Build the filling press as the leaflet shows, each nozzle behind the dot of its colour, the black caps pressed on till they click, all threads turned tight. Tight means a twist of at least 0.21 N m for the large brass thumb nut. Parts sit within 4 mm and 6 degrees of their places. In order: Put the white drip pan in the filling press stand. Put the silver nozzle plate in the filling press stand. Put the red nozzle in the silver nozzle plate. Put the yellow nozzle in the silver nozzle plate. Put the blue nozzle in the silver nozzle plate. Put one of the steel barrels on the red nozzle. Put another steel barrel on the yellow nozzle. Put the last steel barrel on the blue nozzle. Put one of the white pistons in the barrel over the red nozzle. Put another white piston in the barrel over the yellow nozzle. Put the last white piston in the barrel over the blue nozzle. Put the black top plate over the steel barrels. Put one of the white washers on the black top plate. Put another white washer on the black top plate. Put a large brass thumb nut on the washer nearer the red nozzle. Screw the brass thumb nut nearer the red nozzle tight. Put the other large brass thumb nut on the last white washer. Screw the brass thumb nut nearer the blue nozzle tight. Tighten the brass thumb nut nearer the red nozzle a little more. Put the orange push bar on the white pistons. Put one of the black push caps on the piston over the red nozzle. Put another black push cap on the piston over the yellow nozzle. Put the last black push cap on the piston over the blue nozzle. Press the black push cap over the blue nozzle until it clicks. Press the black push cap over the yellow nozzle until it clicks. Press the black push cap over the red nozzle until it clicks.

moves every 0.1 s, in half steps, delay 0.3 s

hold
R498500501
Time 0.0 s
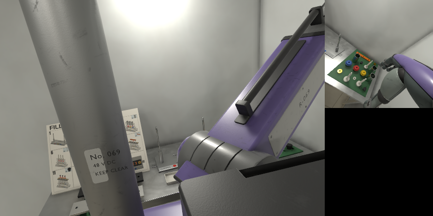C517 R612543410500600500485500599093t515490622i521603619m504605623r487605619l472601598e601505372

hold
R496498501 B499499500
R494498502 B498498500
R493498504 B497497500
R491500505 B497497500
R490500506 B497496500
R488500508 B496495500
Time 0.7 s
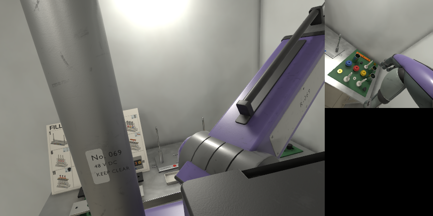C517 R612543410500600500485500599093t515490622i521603619m504605623r487605619l472601598e601505371

R488500508 B495495500
R487498509 B495495500
R484498509 B494494500
R484500512 B494493500
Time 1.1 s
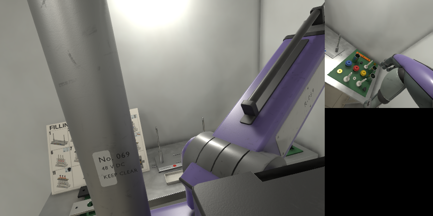C517 R612543410500600500485500599093t515490622i521603619m504605623r487605619l472601598e601505371

R482500510 B493493500
R479500513 B493492500
R476498513 B492492500
R478498514 B492491500
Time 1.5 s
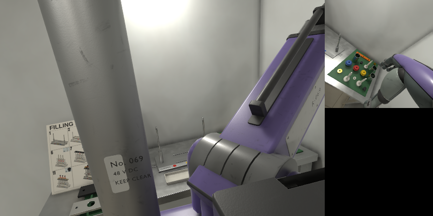C517 R612543410500600500485500599093t515490622i521603619m504605623r487605619l472601598e602505371

R476498515 B492491500
R475500517 B491490500
R476500515 B491490500
R475498517 B490490500
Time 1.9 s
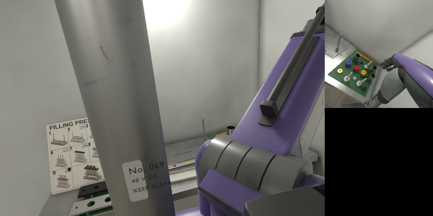C517 R612543410500600500485500599093t515490622i521603619m504605623r487605619l472601598e602505370

R473498518 B490489500
R470498518 B490489500
R470500518 B490489500
R469500519 B489488500
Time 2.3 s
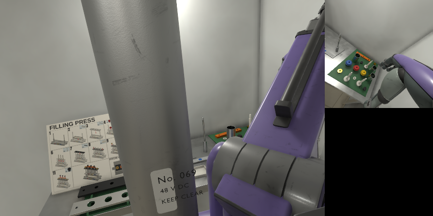C517 R612543410500600500485500599093t515490622i521603619m504605623r487605619l472601598e603505369

R469500519 B488488500
R472500519 B488488500
R467498520 B489487500
R467498520 B489487500
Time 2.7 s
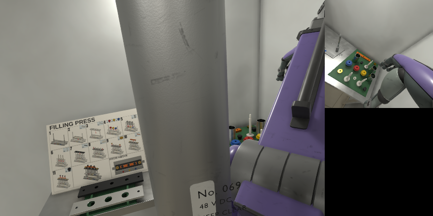C517 R612543410500600500485500599093t515490622i521603619m504605623r487605619l472601598e604506368

R469500522 B488487500
R467500520 B488487501
R467500520 B488487501
R467500520 B488487500
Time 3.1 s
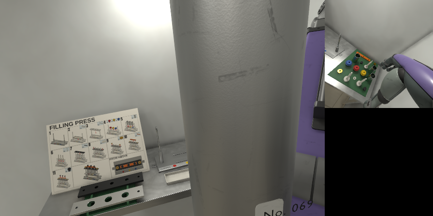C517 R612543410500600500485500599093t515490622i521603619m504605623r487605619l472601598e605506367

R467498520 B488487500
R467498520 B488487500
R467500520 B488487500
R466500522 B488487500
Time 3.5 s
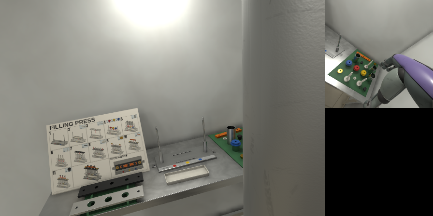C517 R612543410500600500485500599093t515490622i521603619m504605623r487605619l472601598e606506366

R467498520 B488487500
R469498522 B488487500
R469500519 B488487500
R469500519 B488488500
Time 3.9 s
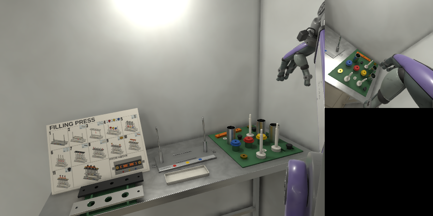C517 R611543410500600500485500599093t515490622i521603619m504605623r487605619l472601598e607506365

R469500519 B489488500
R469498519 B489488500
R470500521 B489488500
R473498518 B489489500
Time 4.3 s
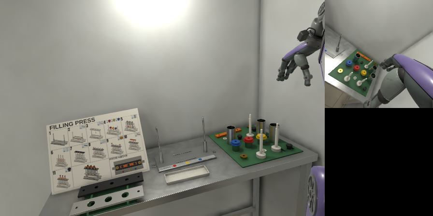C517 R611543410500600500485500599093t515490622i521603619m504605623r487605619l472601598e608506364

R472498516 B490489500
R472498516 B490489500
R475500517 B491489500
R476500515 B491490500
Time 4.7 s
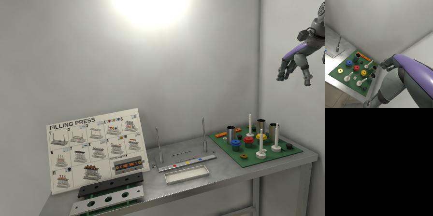C517 R611543410500600500485500599093t515490622i521603619m504605623r487605619l472601598e610506363

R476500515 B491491500
R478498514 B491491500
R478498514 B492491500
R479500513 B493492500
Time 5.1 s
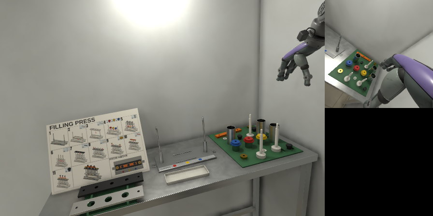C517 R611543410500600500485500599093t515490622i521603619m504605623r487605619l472601598e611506363

R479500513 B493493500
R482498510 B493493500
R485498510 B494493500
R487500509 B494494500
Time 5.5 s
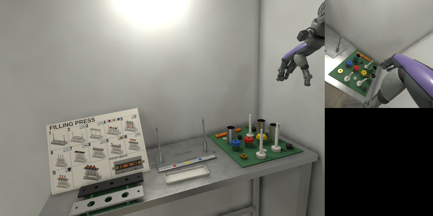C517 R611543410500600500485500599093t515490622i521603619m504605623r487605619l472601598e611506363

R487500509 B495494500
R487498506 B496495500
R490498506 B496496500
R490498506 B496497500
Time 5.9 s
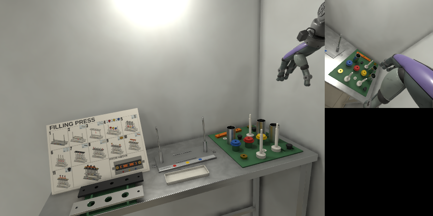C517 R611543410500600500485500599093t515490622i521603619m504605623r487605619l472601598e612506362

R493498504 B497497500
R494500502 B498497500
R497500503
R497500500 B499499500
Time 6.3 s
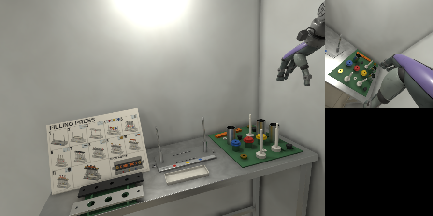C517 R611543409500600500485500599093t515490622i521603619m504605623r487605619l472601598e612505362

R497498500
hold
hold
hold
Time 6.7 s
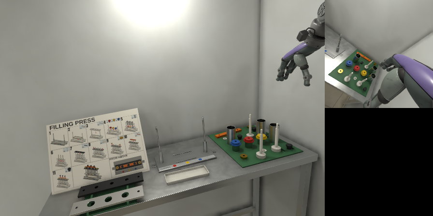C517 R611543410500600500485500599093t515490622i521603619m504605623r487605619l472601598e612506362

hold
Rr500497501
Ri501500500m501500500r500478503l501490505
Ri502500500m502500500r501449493l503466506
Rr503434467l507442491
Ri502500500r503450460l508444473
Rr502474465l505464470
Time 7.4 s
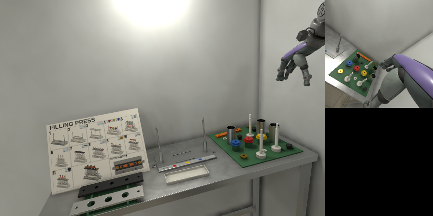C517 R611543410500600500485500599093t515490622i521603619m504605623r487600621l472600599e612505362

Rr501493483l504485477
Rr501498494
R496496498t500503500i500498501m500498500r501499497l503498494
R483490499t500506500i500495502m500494500
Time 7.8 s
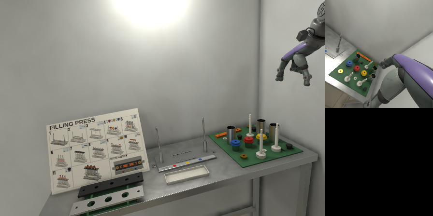C517 R611543410500600500485500599093t515490622i524603619m506605623r490534586l479537582e612505362

R462486499t500509500i500492502m500491500
R432494498t500505500i500497501m500498500r500500499
R405506498t500517501i499493502m500491501r500500497l501500498
R390514498t500501500i500502500m501498500r500500499l500501500
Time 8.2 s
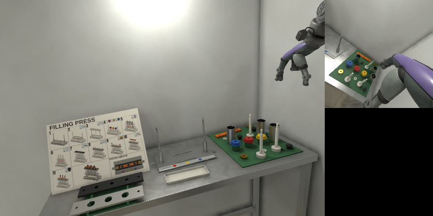C517 R610542410500600500485500599093t515493622i524601620m506603623r491531579l482532571e611505362

R384518498t500502500i500499501m501496500
R387522498i500498500m500499499r500500501
R387526498t501518499i499489502m500491500r500500498l501500499
R387530498t500498500i500501500m499500500r500500499l501500500
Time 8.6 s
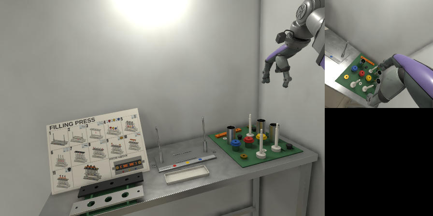C517 R593543409500600500485500599074t515505623i523595622m506595624r492531577l482532569e598506361

R387532498t500497499i500501500m500501500r499500500l501500501
R390536498t499491500i501502500m500503500r500500501
R391540497i500499500
R394546497t500499500
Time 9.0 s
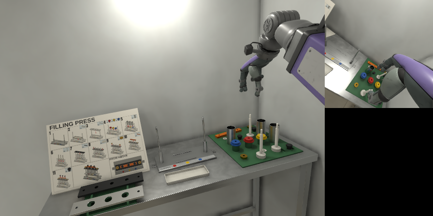C517 R571548409501600500485500599064t516511622i523590623m506590623r492531577l482532569e580510360

R397550497
R400556497
R402562498
R410568497
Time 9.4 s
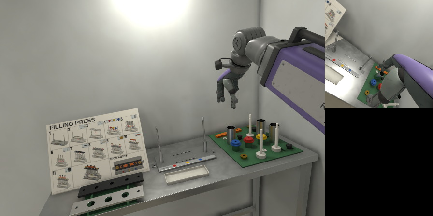C517 R547557409501600500485500599075t515502622i524592622m506593623r492531578l482532571e559518360

R415576497
R422584499
R429590498
R439594497
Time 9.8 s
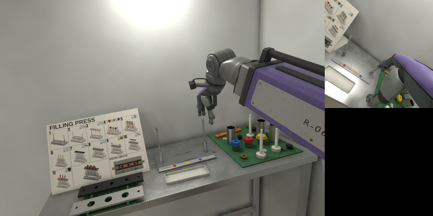C517 R528570409501600500485500599075t515502622i524592622m506593623r492531578l482532571e544529360

R448600498
R460606500
R469610498
R480608499
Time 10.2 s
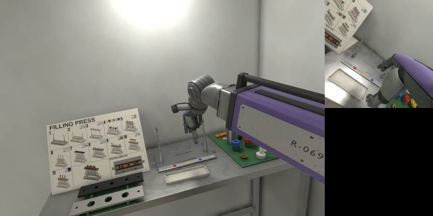C517 R515586409500600500485500599075t515502622i523592622m506593623r492531578l482532571e536540360

R489596499
R497572500
R502548499
R502522499
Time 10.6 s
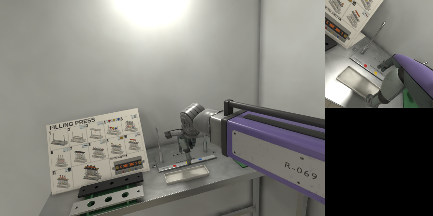C517 R508607408500600500485500599075t515502622i523592622m506593623r492531578l482532571e530557360

hold
hold
hold
hold
